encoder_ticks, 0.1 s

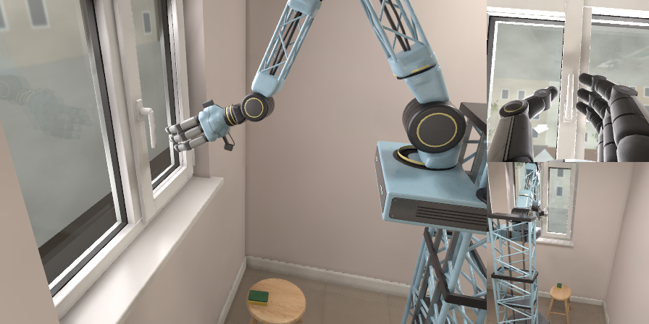R joints 1 25 8 132 10 -44 -99, 781 48 1397, 91 -1 -40, 0 100 -1, 34, tips 0 -30 176, 30 27 178, 0 27 178, -30 27 178. Torso joints 845. Camera 305 1012 1773, 24 -88 -41, -96 -27 0
2057,2338,2135,3550,2166,1546,925,34,0,-30,176,30,27,178,0,27,178,-30,27,178,845

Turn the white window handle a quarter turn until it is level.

2054,2378,2136,3553,2151,1440,941,36,0,-31,176,30,28,178,0,28,178,-30,28,178,845
